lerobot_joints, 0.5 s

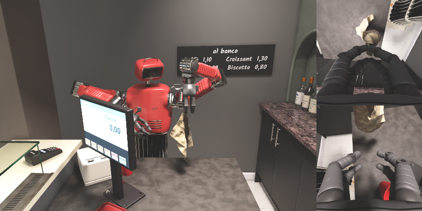R joints 123 26 -109 98 139 -41 53, 499 84 212, 0 71 -71, 100 0 0, 36, tips 18 -26 147, 18 26 146, -18 26 146, -18 -26 146. L joints 145 45 -112 82 -59 109 -135, 497 317 352, -1 1 -100, -98 -17 0, 0, tips 18 5 147, 18 -10 147, -18 -5 148, -18 6 148. Torso joints 369. Camera 1668 372 755, -94 -17 -30, -17 98 -3
{"right_j1.pos": 123.2, "right_j2.pos": 25.6, "right_j3.pos": -109.1, "right_j4.pos": 98.3, "right_j5.pos": 139.1, "right_j6.pos": -41.3, "right_j7.pos": 53.3, "right_grip.pos": 28, "right_thumb_x.pos": 18.4, "right_thumb_y.pos": -26.1, "right_thumb_z.pos": 146.6, "right_index_x.pos": 18.4, "right_index_y.pos": 25.8, "right_index_z.pos": 146.3, "right_middle_x.pos": -18.4, "right_middle_y.pos": 25.8, "right_middle_z.pos": 146.3, "right_ring_x.pos": -18.4, "right_ring_y.pos": -25.9, "right_ring_z.pos": 146.3, "left_j1.pos": 144.6, "left_j2.pos": 44.8, "left_j3.pos": -112.4, "left_j4.pos": 82.1, "left_j5.pos": -58.8, "left_j6.pos": 108.6, "left_j7.pos": -134.6, "left_grip.pos": 0, "left_thumb_x.pos": 18.3, "left_thumb_y.pos": 5.4, "left_thumb_z.pos": 147.1, "left_index_x.pos": 18.4, "left_index_y.pos": -9.6, "left_index_z.pos": 146.9, "left_middle_x.pos": -18.4, "left_middle_y.pos": -5.3, "left_middle_z.pos": 147.8, "left_ring_x.pos": -18.4, "left_ring_y.pos": 5.5, "left_ring_z.pos": 147.7, "t1.pos": 368.9}

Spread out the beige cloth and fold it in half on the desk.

{"right_j1.pos": 123.3, "right_j2.pos": 25.6, "right_j3.pos": -109.1, "right_j4.pos": 98.3, "right_j5.pos": 139.1, "right_j6.pos": -41.3, "right_j7.pos": 53.4, "right_grip.pos": 29, "right_thumb_x.pos": 18.4, "right_thumb_y.pos": -25.6, "right_thumb_z.pos": 147.1, "right_index_x.pos": 18.4, "right_index_y.pos": 25.9, "right_index_z.pos": 146.1, "right_middle_x.pos": -18.4, "right_middle_y.pos": 25.9, "right_middle_z.pos": 146.1, "right_ring_x.pos": -18.4, "right_ring_y.pos": -26.0, "right_ring_z.pos": 146.1, "left_j1.pos": 144.6, "left_j2.pos": 44.8, "left_j3.pos": -112.4, "left_j4.pos": 82.1, "left_j5.pos": -58.8, "left_j6.pos": 108.6, "left_j7.pos": -134.6, "left_grip.pos": 0, "left_thumb_x.pos": 18.3, "left_thumb_y.pos": -5.2, "left_thumb_z.pos": 142.2, "left_index_x.pos": 18.4, "left_index_y.pos": 5.0, "left_index_z.pos": 140.9, "left_middle_x.pos": -18.4, "left_middle_y.pos": 10.9, "left_middle_z.pos": 140.0, "left_ring_x.pos": -18.4, "left_ring_y.pos": -10.7, "left_ring_z.pos": 140.0, "t1.pos": 368.9}
